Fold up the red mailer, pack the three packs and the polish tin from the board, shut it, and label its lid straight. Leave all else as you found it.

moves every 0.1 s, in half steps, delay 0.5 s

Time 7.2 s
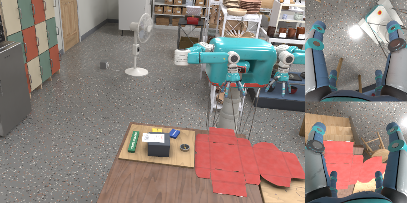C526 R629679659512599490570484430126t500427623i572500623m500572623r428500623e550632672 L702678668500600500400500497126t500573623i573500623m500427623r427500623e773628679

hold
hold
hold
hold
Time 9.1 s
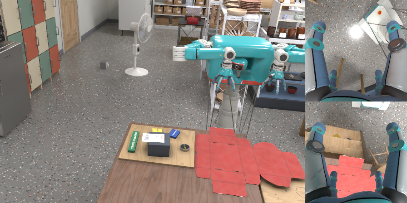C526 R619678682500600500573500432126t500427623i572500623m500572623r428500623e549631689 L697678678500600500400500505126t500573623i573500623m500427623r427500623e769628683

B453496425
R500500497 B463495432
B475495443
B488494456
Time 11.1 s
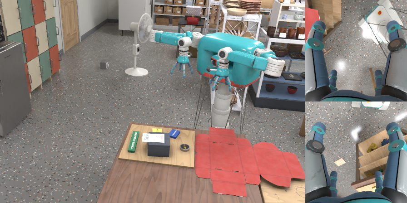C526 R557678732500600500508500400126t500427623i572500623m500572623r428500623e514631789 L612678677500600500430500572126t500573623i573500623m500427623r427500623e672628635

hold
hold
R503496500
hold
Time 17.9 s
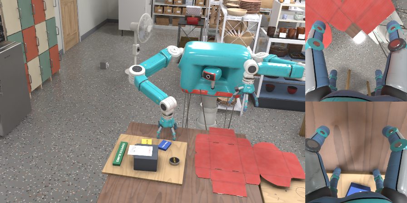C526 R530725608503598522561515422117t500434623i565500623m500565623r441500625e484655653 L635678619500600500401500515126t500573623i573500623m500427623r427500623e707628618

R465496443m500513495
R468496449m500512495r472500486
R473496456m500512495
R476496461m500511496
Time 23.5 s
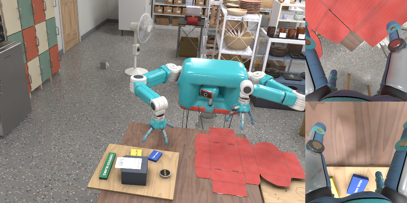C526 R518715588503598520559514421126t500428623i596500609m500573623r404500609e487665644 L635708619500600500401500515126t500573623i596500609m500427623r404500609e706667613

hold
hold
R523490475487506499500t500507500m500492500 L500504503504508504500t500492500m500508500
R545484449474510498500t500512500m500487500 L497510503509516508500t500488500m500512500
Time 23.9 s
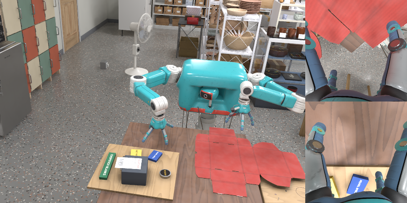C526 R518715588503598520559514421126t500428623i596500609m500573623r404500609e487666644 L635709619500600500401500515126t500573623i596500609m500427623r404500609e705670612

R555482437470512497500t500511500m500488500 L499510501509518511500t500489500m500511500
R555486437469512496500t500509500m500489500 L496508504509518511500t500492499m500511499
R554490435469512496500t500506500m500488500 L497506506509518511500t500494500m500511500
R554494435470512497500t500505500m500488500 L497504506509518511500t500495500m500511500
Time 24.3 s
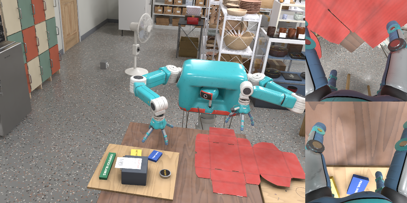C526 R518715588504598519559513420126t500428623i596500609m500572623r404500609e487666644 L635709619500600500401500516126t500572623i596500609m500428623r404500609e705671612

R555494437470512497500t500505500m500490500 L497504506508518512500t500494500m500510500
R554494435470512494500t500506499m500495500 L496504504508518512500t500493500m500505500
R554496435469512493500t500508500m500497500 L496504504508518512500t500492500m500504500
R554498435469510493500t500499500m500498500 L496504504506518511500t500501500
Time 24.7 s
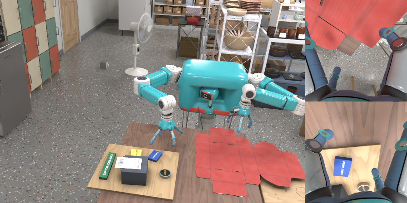C526 R530712573507600496551493414101t500442624i596500609m500557623r404500608e492666640 L634712620492599508405490529102t500558623i596500609m500443623r404500609e708675613

R555498437470510491500t500504500i499500501m500486498r502500502 L497504506506518511500t500496500i498500502m500514498r501500500
R555498437470510491500t500500499i500500499m500499500r499500500e543510483 L497504506506516514500t500500499i500500499m500501500r499500499
R553502437470510491500t500504499e546510480 L497506503506516514500t500497500
R553502437471510490500t500503500e549514482 L496506504506518514500t500497500r498500498
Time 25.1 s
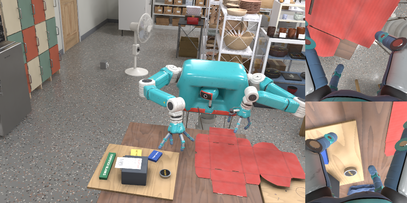C526 R542711558509596474542473414083t500449623i596500609m500546623r404500608e500667635 L633713621485598516411480541084t500550623i596500609m500453623r404500609e711678615

R553506437471508490500i502500498 L496508504506518514500i503500497r497500497
R554502435470508489500i502500498 L497508506506516514500i503500497
R554506438470508486500i502500498 L499510507506516514500
R553510440470508486500 L497512503503516514500
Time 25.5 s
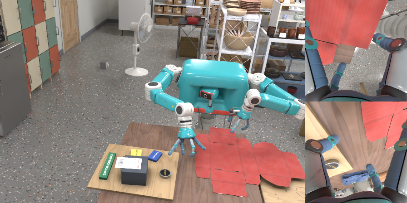C526 R554711543512587452534451419075t500452623i595500610m500540623r404500608e509670631 L632714621478595523420469551075t500548623i595500610m500459623r406500611e713682617

R551516441467508486500i502500498 L497518503503514514500
R549520447470508486500i502500498 L499520504505514513500
R528522469481506491500i502500498 L499522504
R508520491i502500498 L500522503500502503500
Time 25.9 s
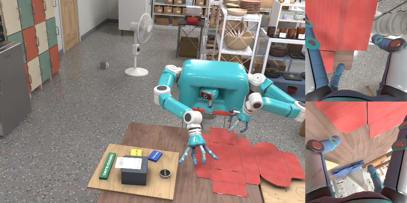C526 R566713528515573434523432430076t500455623i593500611m500544623r405500609e521674627 L631717623472591531431458559076t500545623i594500611m500456623r406500610e714687619

R499516501 L499516501
R500512503 L500512503
hold
hold
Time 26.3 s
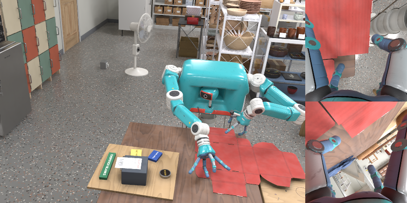C526 R577717515517556419512417445075t500455623i591500613m500544623r405500609e539680626 L631721623467587537442450564076t500545623i593500611m500455623r406500610e716692621

Rt500498500 Lm500496501
Rt500497500
Lm500495501
Rt500496500 L499506501
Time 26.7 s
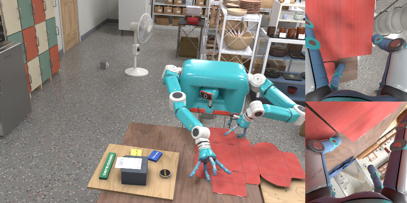C526 R577720515517554418511416447074t500457623i590500614m500544623r405500609e544683627 L631724623466587537442450565074t500545623i593500611m500458622r406500610e716694622

L499508501m500494502
Rt500495501 Lm500493502
Lm500491502
Rt500495501 Lm500490502
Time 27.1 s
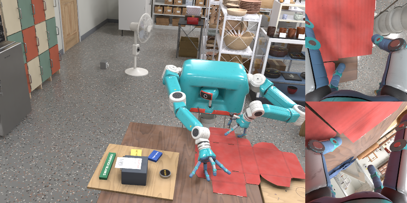C526 R577720515517555418511416446073t500458623i590500614m500544623r405500609e544683627 L631724623467587536442451565073t500545623i593500611m500458622r406500610e716694622

Rt500494500 Lm500489502
Lm500488502
R500502500 Lm500487502
R500506500t500494500
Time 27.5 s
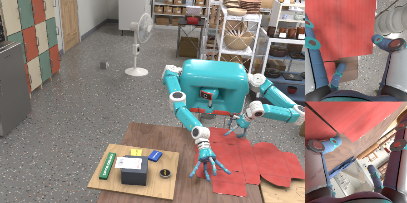C526 R577720515517555418511416447074t500457623i590500614m500544623r405500609e544683627 L631724623467587536442451565072t500545623i593500611m500460622r406500610e716694622

Rt500493500 Lm500486502
Lm500486502
Rt500492501 Lm500485502
Rt500491501 Lm500484501
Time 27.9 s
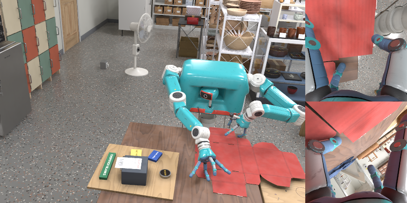C526 R577720515517555418511416447074t500457623i590500614m500544623r405500609e544683627 L631724623467587536442451565072t500545623i593500611m500459622r406500610e716694622

R501502501
R506498505t500490500 L491502498m500483501
R510494512t500490500 L487496496m500482501
R507496522503496500500 L496496502
R496500534504490501500e431496499 L510500509
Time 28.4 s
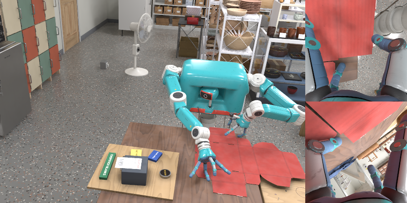C526 R577720515517555418511416447073t500458623i590500614m500544623r405500609e545683627 L631724623467587536442451565073t500545623i593500611m500458623r405500610e716694622

R489502544507488501500 L522502517m500486499
R487502553509486502500t500494500 L531504523m500487499
R488502560509484502500 L534504525504500501500m500488499
R487502567511482502500 L535504527m500489499
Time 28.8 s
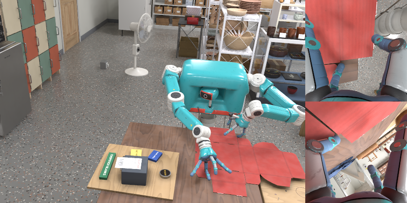C526 R578719517517555418511416446077t500454623i590500614m500544623r405500609e541683627 L630723622467587537442451565077t500545623i593500611m500454624r405500610e715694621

R486502574513482504500t500495500 L539504528m500490499
R486504580513480504500 L544504526
R485504584512478505500 L545506525504500501500m500491499
R485504590513478507500e433482528 L545508522
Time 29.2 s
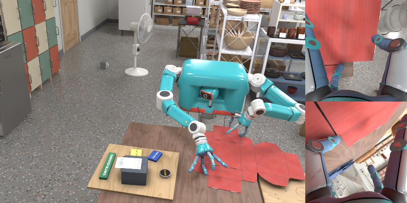C526 R576720526524559423518419444077t500454623i590500614m500544623r405500609e526682627 L634723626466587536442451565079t500545623i593500611m500452624r405500610e719693623

R486504595514476508500t500495500 L548510519m500491499
R487504602514474508500t500495500 L546508512503500503500m500495499
R489504607514474508500 L544504505m500500499
R489504609513474509500 L544498497501500501500m500507500
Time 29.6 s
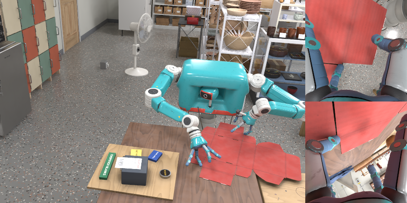C526 R573720542533566432528424441077t500454623i590500614m500544623r405500609e509681632 L642723631466586537443450565079t500545623i593500611m500453623r405500610e727692630

R490504611513474509500 L542498487m500509501
R489504612513474509500t500496501e456476536 L536498479501500501500
R489504612512474511500 L525498466
R490504611512474514500 L518498457503500500500m500502500
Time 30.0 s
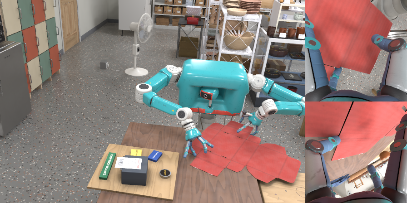C526 R570721563540573445543432441076t500455623i590500614m500544623r405500609e495677638 L652725634465585539443447564086t500545623i593500611m500446623r405500610e736689639

R490506602512472514500 L505498445
R491504595510472512500 L496498434501500501500m500501500
R492504585509474511500t500497500 L484496426
R492504574508476512500 L475496420
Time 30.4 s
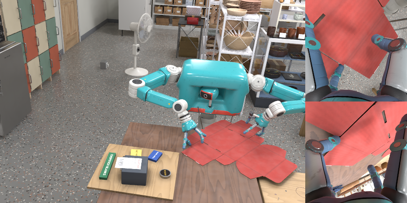C526 R568722587543581459559441445076t500454623i590500614m500544623r405500609e485673646 L661725630464584540444446563078t500545623i593500611m500454623r405500610e742685646

R494506560508476512500 L468498416500500500500
R498504547508476512500 L464498415
R500504538508478512500t500497500 L463498417500500500500
R503504530506480511500 L460498420
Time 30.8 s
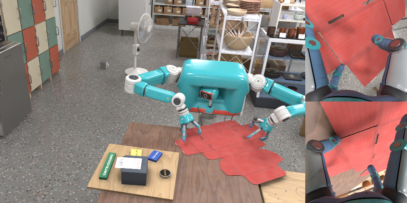C526 R566723608541587474575451455076t500455624i590500614m500544623r405500609e479669652 L661725617463583541444445562076t500545623i593500611m500455623r405500609e738687641

R504504522503480511500e512490487 L461498424499500501500
R505502515502482510500 L465496429
R506502511503484508500t500497500 L468496438500500500500
R505502510503486508500 L469496445
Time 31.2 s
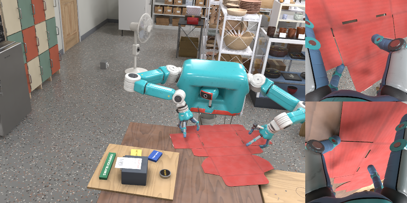C526 R565724620536592485586461466076t500454623i590500614m500544623r405500609e478667653 L654725598463583542445444562076t500545623i593500611m500455623r405500609e726691628

R506502508502488507500t500499500 L473492453
R506502505500490506500 L477492463499498501500
R504500504 L486494479
R502500504500498500500t500501500 L495496493500500500500
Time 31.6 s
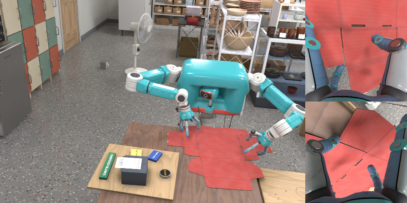C526 R566725624530595492593469478077t500454623i590500614m500544623r405500609e481665650 L646725582462582542445443562076t500545623i593500611m500455623r405500609e711691618

R498498509 L504490496
R495500512t500502500 L507480493
R495502509 L505460494
R496506507 L504448496e504462493
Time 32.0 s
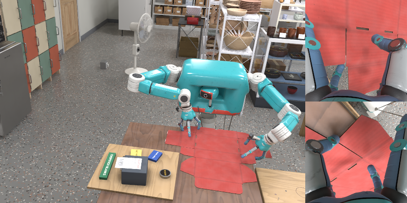C526 R567726625525597496596475486078t500453623i590500614m500544623r405500609e484664647 L641724572462582542445443561076t500545623i593500611m500455623r405500609e698688612

L503462497e506470497
Le503488500
hold
Rt500497501
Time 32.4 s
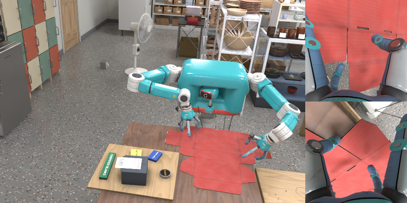C526 R566726626525597496596475486075t500455623i590500614m500544623r405500609e483664648 L641721570462582543445443561076t500545623i593500611m500455623r405500609e696686611

Rt500496501
hold
Rt500495501 L500496503
L500494503
